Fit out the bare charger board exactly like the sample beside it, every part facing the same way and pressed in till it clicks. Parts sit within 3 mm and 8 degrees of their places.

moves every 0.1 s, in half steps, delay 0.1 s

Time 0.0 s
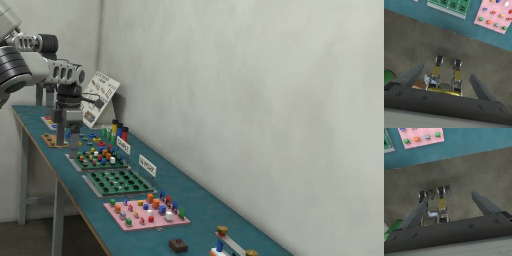C513 R420604569500600500553500415110e403539500 L384591634500600500553500415110e334548685

hold
B500500497
B500500488
B500500476
R501500498 L501500498 B500500463
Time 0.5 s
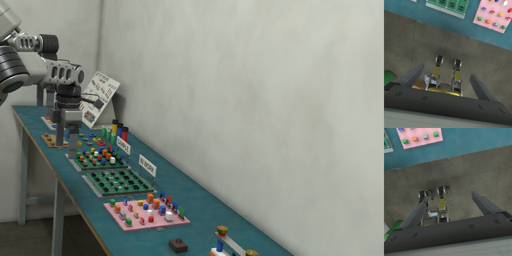C513 R420603567500600500552500414110e402539498 L385591633500600500551500414110e335548685

B500500452
B500500442
L501500498 B500500435
R499500498 B500500428
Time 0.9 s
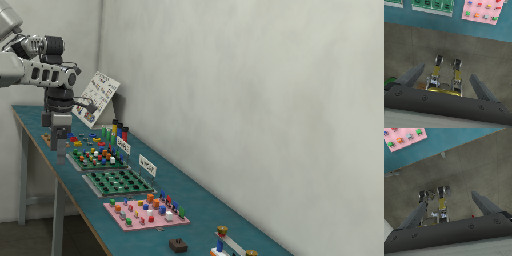C513 R418603552500600500538500408110e391539488 L393591622500600500538500408110e350548682

B500500424
B500500421
B500500421
B500500422
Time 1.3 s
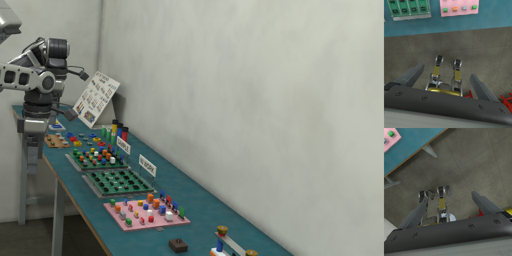C513 R409604530500600500516500401110e369540474 L401591605500600500516500401110e372548673

B500500426
B500500431
B500500439
B500500448
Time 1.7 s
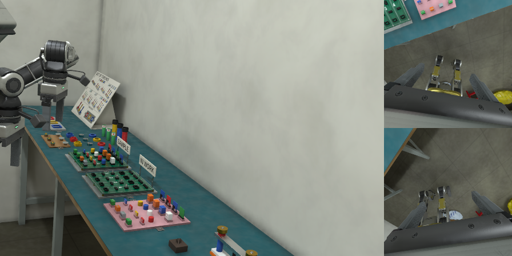C513 R397604512500600500495500400110e345540466 L405591587500600500495500400110e392548659

R502500501 B500500459
B500500470
R501500502 L501500502 B500500482
B502500495
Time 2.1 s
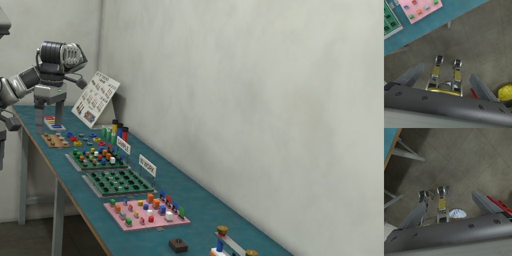C513 R389604504500600500484500401110e331540464 L406591577500600500484500401110e401548649

R501500502 B509500510
B522501526
L504502501 B537501541
B549502553
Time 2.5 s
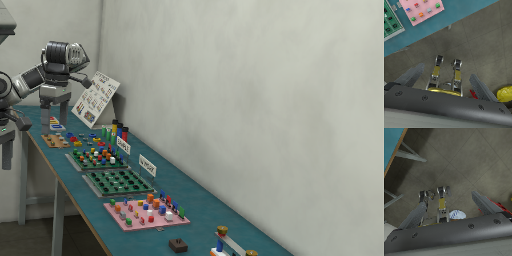C513 R398603507501600500488500401110e337539464 L411591580501600500488500401110e404548650

R506502502 B557503563
L501500502 B562504569
B563504571
B560504568
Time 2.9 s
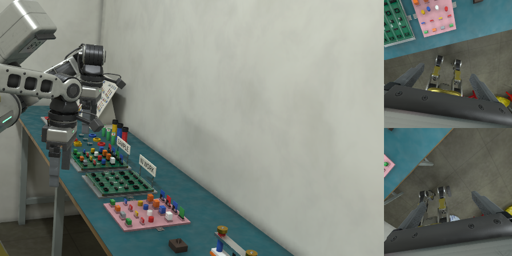C513 R435604521500600500507500400110e381539467 L434591596500600500507500400110e413548662

B554503561
B545502550
B533502537
R497498497 B519501522
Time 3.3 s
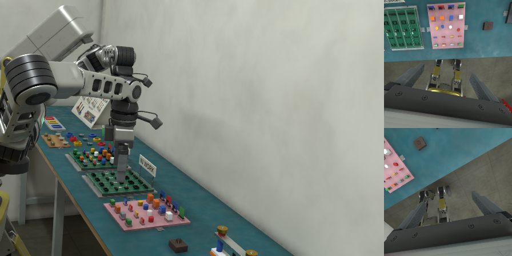C513 R465604540500600500524500403110e423539478 L451591613500600500524500403110e419548676

hold
R495498496 L497498495
hold
L500500500
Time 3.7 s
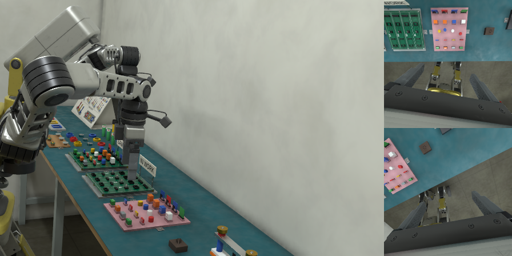C513 R468603542500600500526500403110e431539481 L453591615500600500526500403110e420548679

hold
hold
hold
L493500517
L485502539500500500490
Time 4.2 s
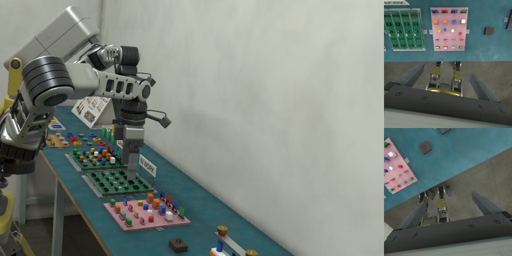C513 R468603542500600500526500403110e431539481 L453591615500600500526500403110e420548679

L473506574
L464510600500502500490
L458518615e419540583
L455526616500502500490e410546577
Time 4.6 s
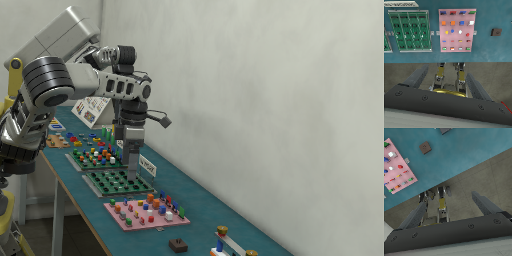C513 R468603542500600500526500403110e431539481 L448592629500600500525500403090e411552690

L456536614e407556567
L459548611501502502490e407564559
L460560605
L462568599502500501490
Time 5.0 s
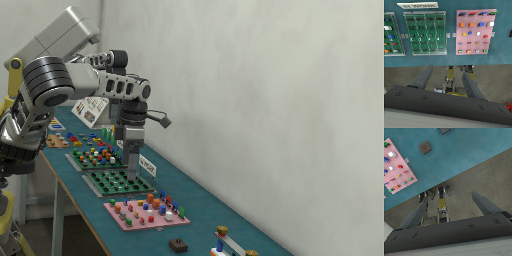C513 R468603542500600500526500403110e431539481 L439600654500600499524499403070e391564705

L466578594
L468588587502500501491
L472596577
L475600568500500500490
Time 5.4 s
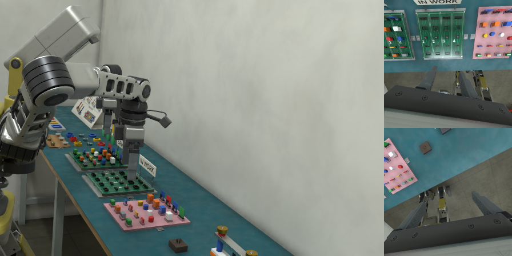C513 R468603542500600500526500403110e431539481 L431616674500600500524500403051e372579711

L479596554
L484584541
L491560526
L496536515
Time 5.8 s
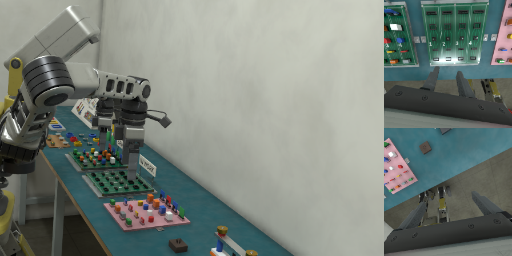C513 R468603542500600500526500403110e431539481 L426637686500600500524500403041e359587710

L498516506
L499506502
hold
hold
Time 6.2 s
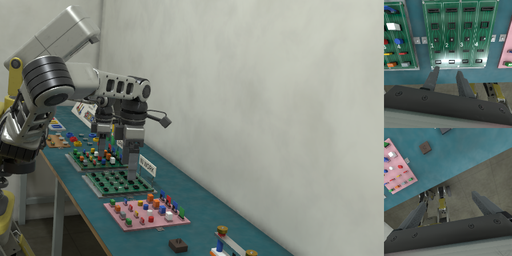C513 R468603542500600500526500403110e431539481 L426642688500600500524500403041e357587710

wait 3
L517500490
L537500477
L568500459500496500500
L590502444500490500500e617470504
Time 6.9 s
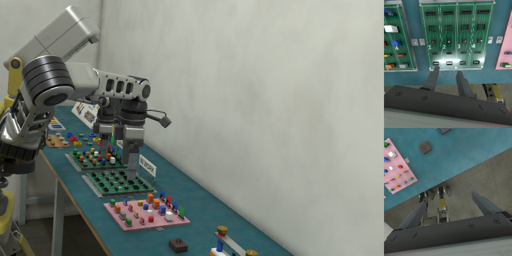C513 R468603542500600500526500403110e431539481 L429642686500600500524500403041e361586711

L605506436500484500500
L607506434500482500500
L608510432500480500500
L610514433501480498500
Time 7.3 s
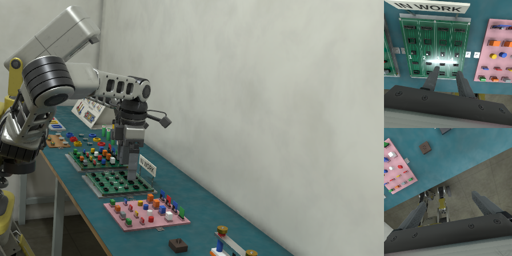C513 R468603542500600500526500403110e431539481 L450643673499600500534500406041e388581710

L610518433501484498500
L608522432500488500500e608502439
L606528434498490499500e603508429
L603534435499492498500
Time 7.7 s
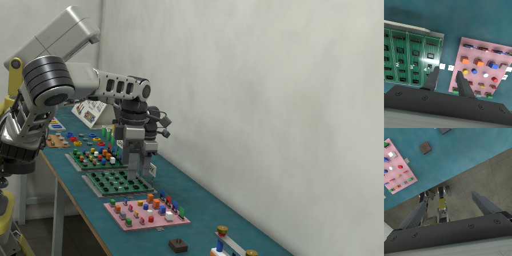C513 R468603542500600500526500403110e431539481 L473646659499600500545501411041e414580698

L592540445
L577540455
L552532469
L532522482
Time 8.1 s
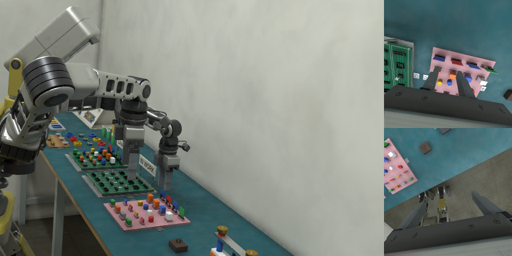C513 R468603542500600500526500403110e431539481 L492654646499600500548500412041e432585683

L514512494
L504504499
hold
hold
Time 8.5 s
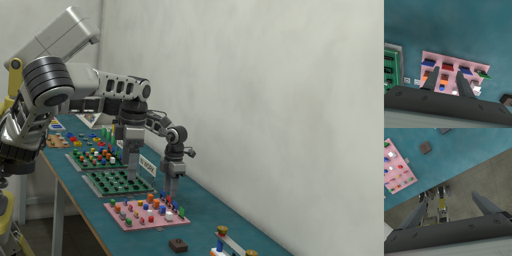C513 R468603542500600500526500403110e431539481 L497657644500600500548500412041e435587678

hold
L501514502
L501526502
L499532502
L500528500
